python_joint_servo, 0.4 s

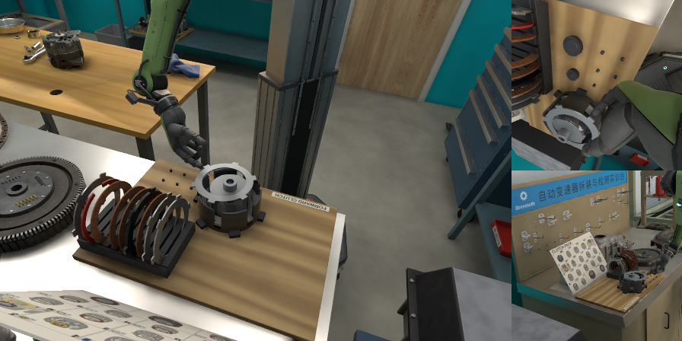R joints -53 36 48 59 -158, 39 -460 115, 96 26 -2, 0 -6 -100, 34, tips 15 16 127, 23 82 128, 5 47 109, -10 40 66. Torso joints 926. Base. Camera 606 -745 617, -58 48 -66, 59 81 7
arm.servo_j([-0.921, 0.622, 0.841, 1.033, -2.754])
arm.gripper.move(0.034)
arm.move_thumb(0.015, 0.016, 0.127)
arm.move_index(0.023, 0.082, 0.128)
arm.move_middle(0.005, 0.047, 0.109)
arm.move_ring(-0.010, 0.040, 0.066)
torso.move(0.926)
base.move(0.000, 0.000, 0.000)

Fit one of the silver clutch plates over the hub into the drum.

arm.servo_j([-0.921, 0.622, 0.842, 1.032, -2.754])
arm.gripper.move(0.072)
arm.move_thumb(0.015, -0.012, 0.123)
arm.move_index(0.015, 0.106, 0.124)
arm.move_middle(0.007, 0.042, 0.076)
arm.move_ring(-0.010, 0.040, 0.065)
